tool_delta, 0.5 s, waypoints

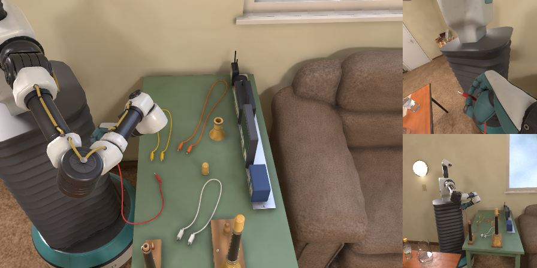R -323 936 719, -54 63 -56, -72 1 70, 0, tips 18 35 106, 19 54 108, 6 45 62, -10 43 56, -22 42 51. Base. Camera 1922, 1 76 65, 100 -1 0

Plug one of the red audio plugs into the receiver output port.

R500500500500500500499t500504498i501496497m500500500r500500500l500500500 B548523662
